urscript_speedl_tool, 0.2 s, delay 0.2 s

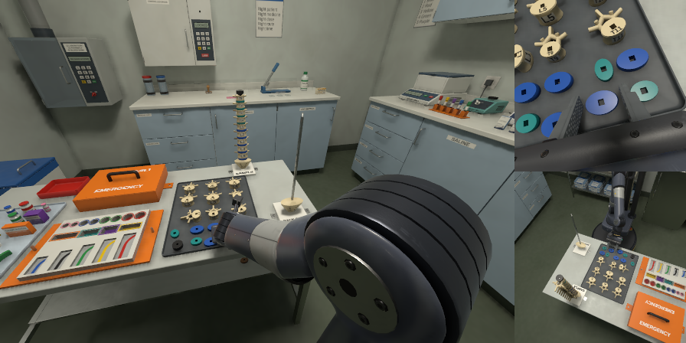R -83 518 445, -12 77 63, 98 0 19, 54. Base. Head -12 32. Camera 540, 0 53 85, 100 0 0

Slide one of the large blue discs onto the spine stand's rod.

speedl(in_tool([0.003, -0.002, -0.001, 0.00, 0.00, 0.00]), a=5)
rq_move(167)
set_base([0.000, 0.000, 0.00])
set_head([0.00, 0.00])
